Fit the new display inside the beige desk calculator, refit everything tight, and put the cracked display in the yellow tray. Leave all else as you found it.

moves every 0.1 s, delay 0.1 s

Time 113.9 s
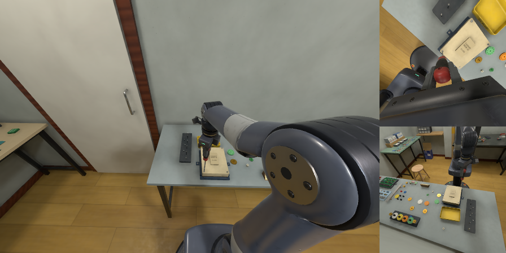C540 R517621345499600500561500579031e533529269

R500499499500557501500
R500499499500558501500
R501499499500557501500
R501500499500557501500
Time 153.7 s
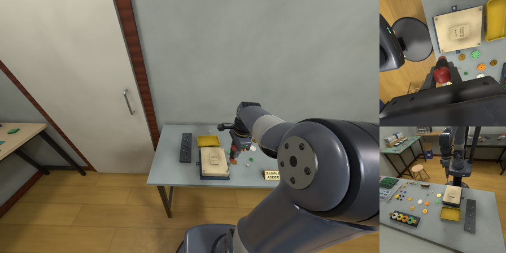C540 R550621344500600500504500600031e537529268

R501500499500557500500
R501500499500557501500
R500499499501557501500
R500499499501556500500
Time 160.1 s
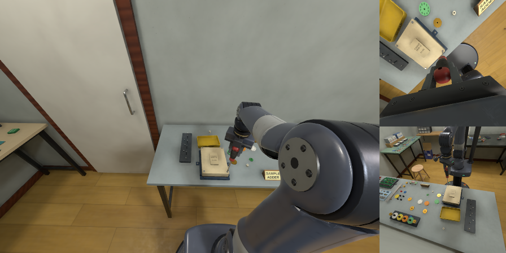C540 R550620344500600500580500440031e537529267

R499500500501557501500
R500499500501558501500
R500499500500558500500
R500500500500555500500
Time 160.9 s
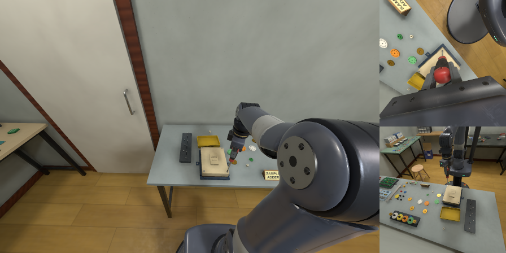C540 R549622344499600500453500411031e537529268

R501505499500473499500
R500504499500453500500
R501504499500444500500
R501504499500443500500
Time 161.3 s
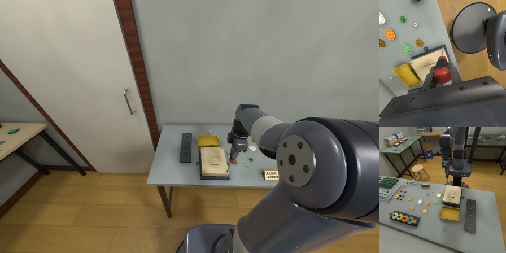C540 R549623344500600500500500400031e537529269

R501504499500443500500
R501504500500442499500
R501504500500442499500
R501504500500442500500
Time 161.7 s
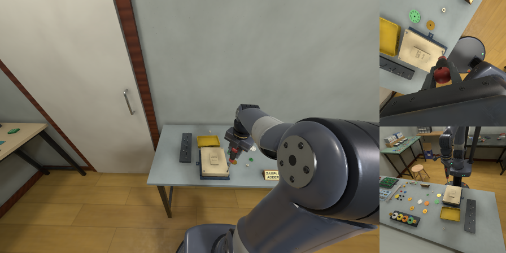C540 R549623344500600500576500435031e537529268

R501504500500442500500
R501504500500443500500
R501504500500442500500
R501504500500442500500
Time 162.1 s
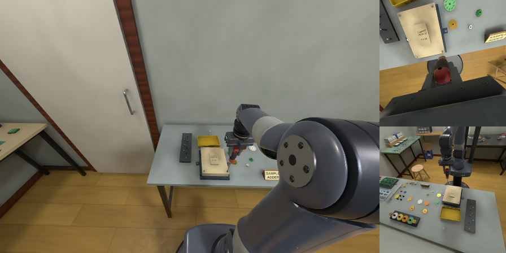C540 R550623344500600500599500516031e537529268

R500504500500442499500
R500504501500442499500
R500504501500442500500
R500504501500443500500
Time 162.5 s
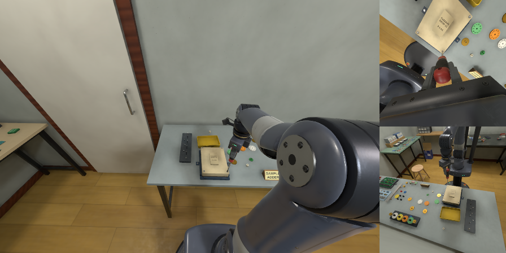C540 R550623344500600500552500586031e537529269

R500504500500442500500
R500504500500442500500
R500504500500442500500
R500504500500443500500
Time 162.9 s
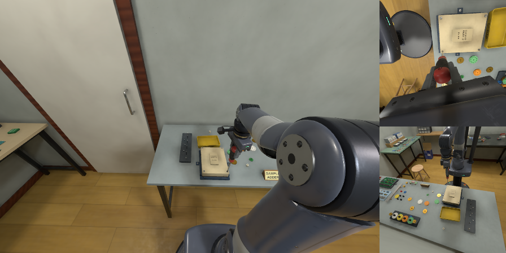C540 R550623344500600500469500595031e537529269

R499504500500442500500
R499504500500446499500
R500504500500466500500
hold
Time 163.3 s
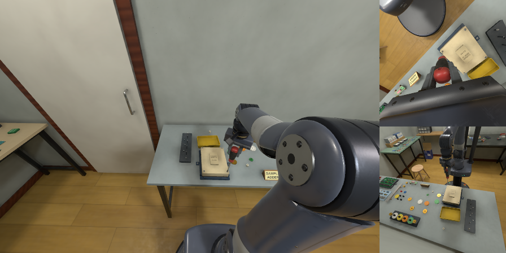C540 R549623345500600500410500544031e537529269

hold
hold
R500498500500504500500
R500493500500510500500
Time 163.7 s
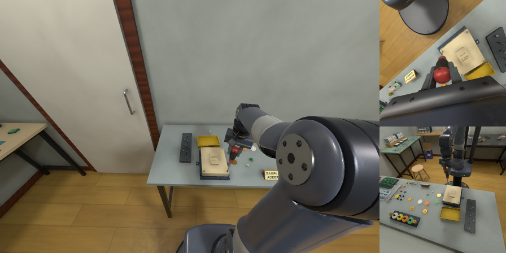C540 R549622345500600500409500541031e537529269

R500493500500518500500
R501496499500526500500
R501498499500539500500
R501499500501551500500
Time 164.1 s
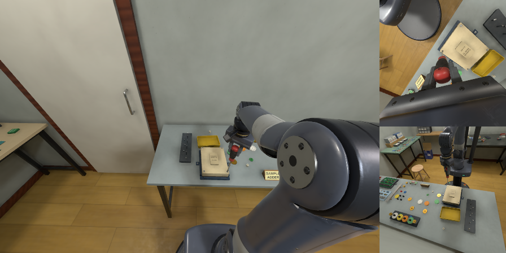C540 R550620344500600500428500569031e537529268

R501500500501556500500
R501500499500557501500
R501499499500557501500
R501499499500558500500
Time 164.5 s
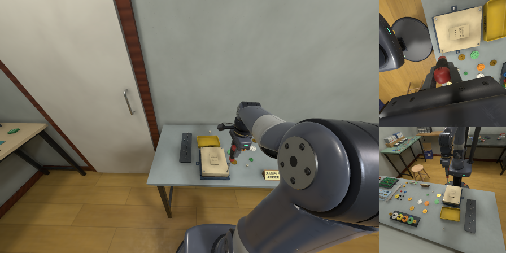C540 R550620344500600500504500600031e537529268

R501500498500557500500
R500500498500557501500
R500500499501558501500
R500499499500557500500
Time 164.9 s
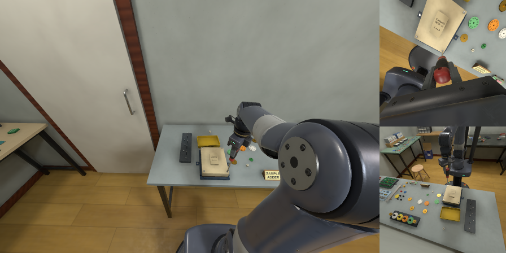C540 R550620344500600500579500562031e537529267

R500499499500557500500
R500500499500557501500
R500500499501557501500
R499500500500557500500
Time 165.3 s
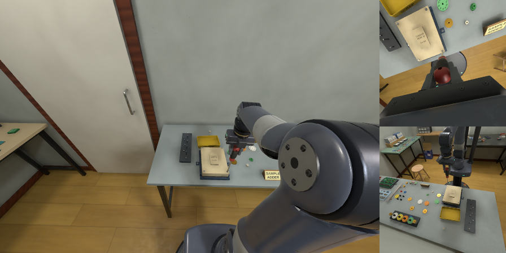C540 R550620344500600500598500479031e537529267

R499499500500557500500
R500499500501557501500
R500499500501558501500
R499500500500557500500
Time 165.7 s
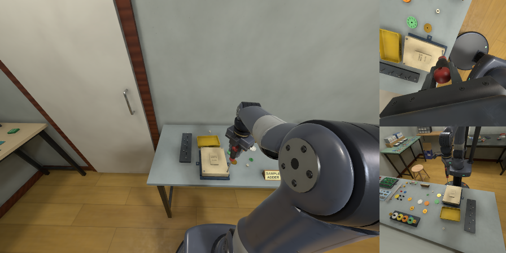C540 R549620344500600501547501412031e537529267

R499500500500557500500
R500500500500554501500
R501501500501542501500
R501503500500526500500
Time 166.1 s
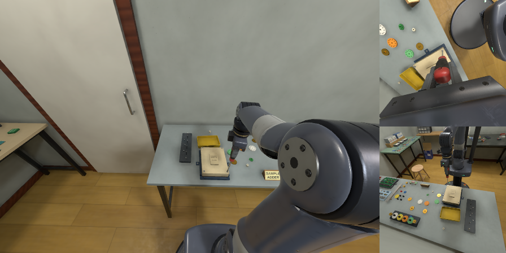C540 R549621344499600500467500406031e537529267

R500506500500510500500
R500508500500495500500
R500505499500472500500
R500504499500453499500
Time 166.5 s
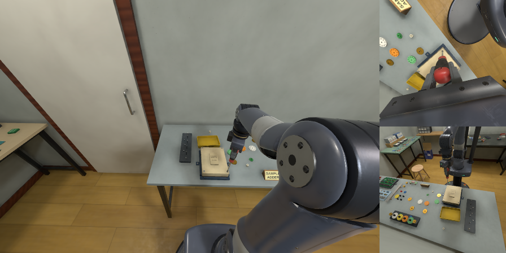C540 R549623344500600500462500408031e537529268

R501504499500444499500
R501504499500442500500
R502504499500443500500
R501504499500442499500
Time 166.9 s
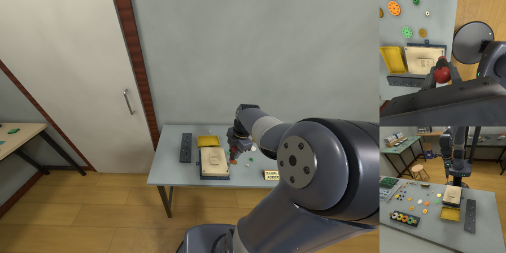C540 R549623344500600500542500409031e537529268

R501504500500442499500
R501504500500442499500
R502504500500442500500
R502504500500442500500
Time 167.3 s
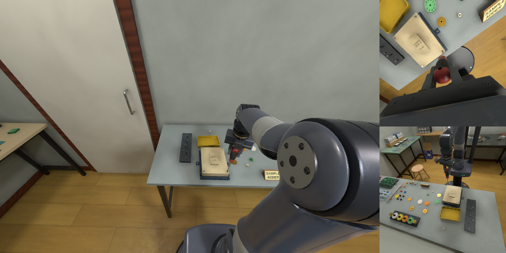C540 R550622344500600500596500473031e537529268

R501504501500442499500
R500504501500442499500
R501504501500442499500
R501504501500442500500
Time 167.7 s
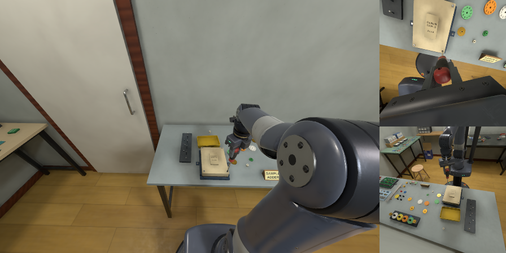C540 R550622344500600500583500556031e537529268

R501504501500443500500
R500504501500443500500
R500504500500442500500
R499504500500441500500
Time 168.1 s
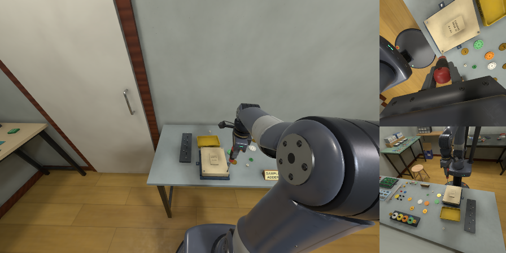C540 R550622344500600500512500599031e537529269

R499504500500442500500
R499504500500443500500
R499504500500442500500
R499504500500446500500
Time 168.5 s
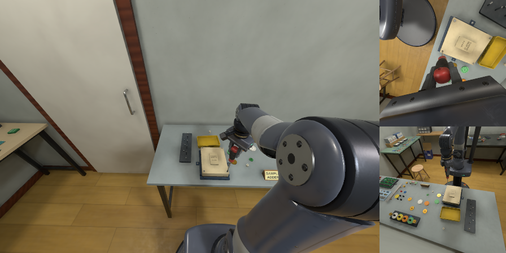C540 R550622345500600500432500573031e537529269

R500504500500466500500
hold
hold
R500504499500499500500
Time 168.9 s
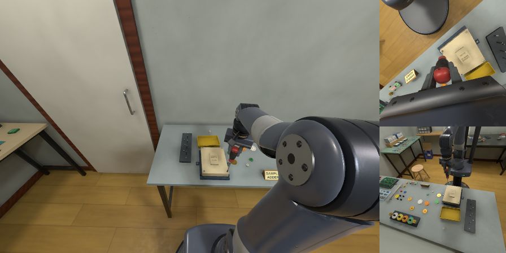C540 R549622345500600500409500540031e537529269

R500503499500500500500
R501498500500504500500
R501493500500510501500
R501493500500518501500
R501496500500526500500
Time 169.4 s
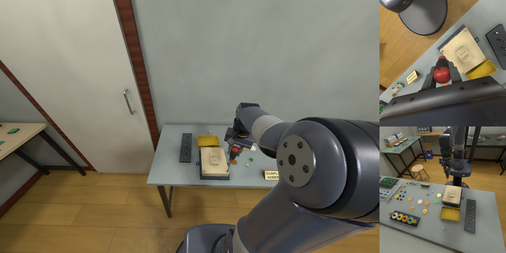C540 R549621344500600500412500547031e537529268

R501499499500539500500
R501499499500551500500
R501499499500556500500
R501500499500557500500
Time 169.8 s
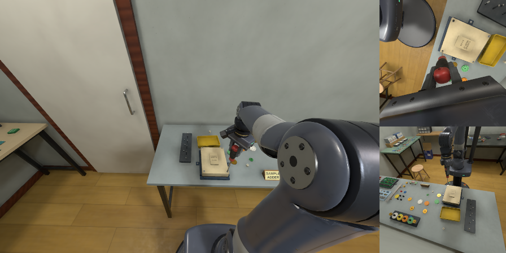C540 R550620344500600500452500588031e537529268

R501500498501557501500
R501499499501556501500
R500499499500558500500
R500500499500557500500
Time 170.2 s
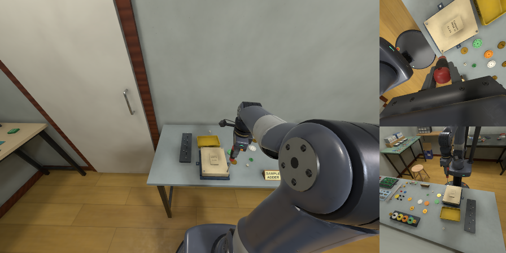C540 R550620344500600501536499593031e537529267

R500500499500557501500
R500499498500558501500
R499499499500558500500
R499500499500557500500
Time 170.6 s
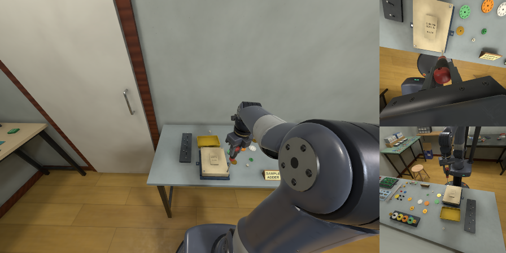C540 R550620344500600500595500532031e537529267

R499500500501557501500
R500500500501557501500
R500499500500557501500
R499499500500557500500
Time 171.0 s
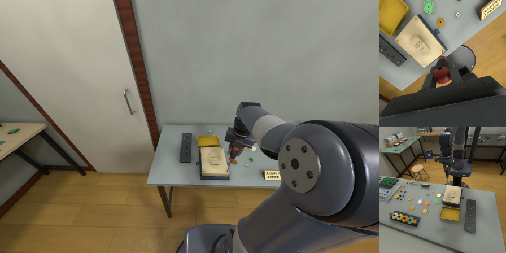C540 R549620344500600500586500448031e537529267

R499500500500557500500
R500500500501557501500
R500499500501558501500
R500499500500555500500
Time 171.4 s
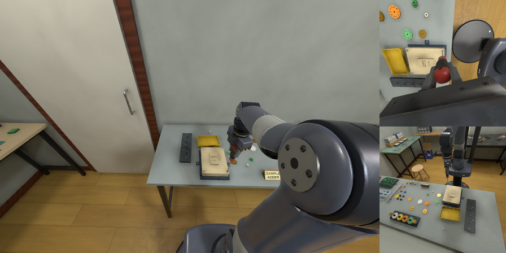C540 R549620344500600500517500401031e537529267

R500501501500541500500
R500504501500525500500
R500506500
R500508499500496500500
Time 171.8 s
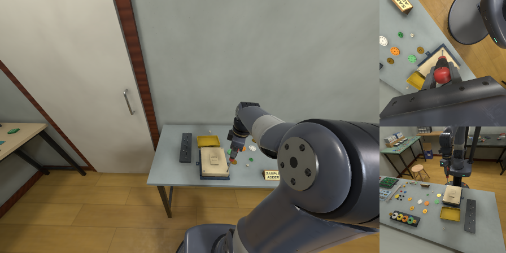C540 R549621344500600500455500411031e537529268

R501505499500473500500
R501504499500453500500
R501504499500444500500
R501504499500442500500
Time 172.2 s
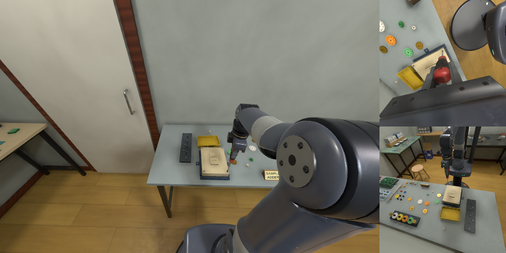C540 R549622344500600500489500401031e537529268

R501504499500443500500
R501504499500443499500
R501504499500442499500
R501504499500442500500
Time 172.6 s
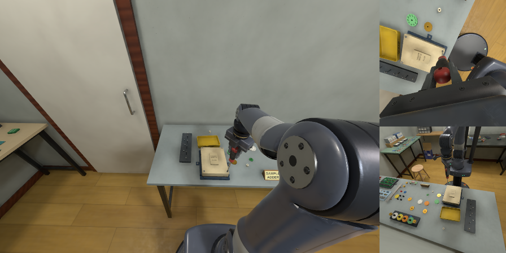C540 R549622344500600500568500427031e537529268

R502504500500442500500
R501504500500442500500
R501504500500441499500
R501504500500442499500
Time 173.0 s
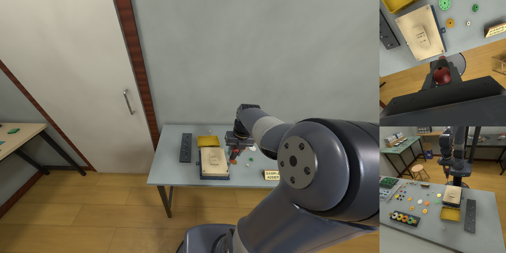C540 R550622344500600500600500505031e537529268

R501504501500442500500
R501504501499442500500
R501504501500443499500
R500504500500442500500
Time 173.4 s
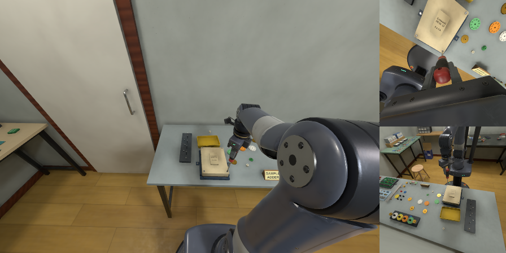C540 R550622344500600500561500579031e537529268

R500504501500441500500
R500504501500442500500
R500504500500442500500
R500504500500442500500
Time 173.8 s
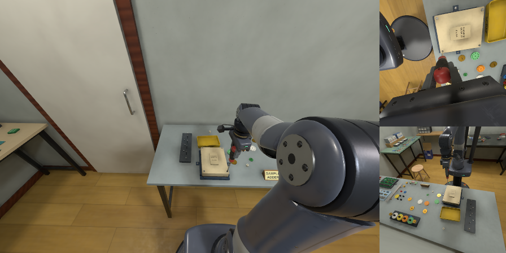C540 R550622344500600500479500598031e537529269

R499504500500442499500
R499504500500446499500
R500504500500466500500
R501504500500487500500
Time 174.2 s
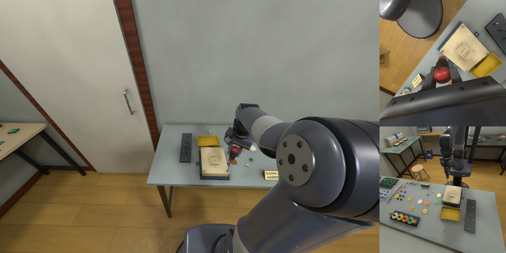C540 R549622345500600500413500550031e537529269

R500504500500497500500
hold
R501504499500501500500
R501502499500505500500
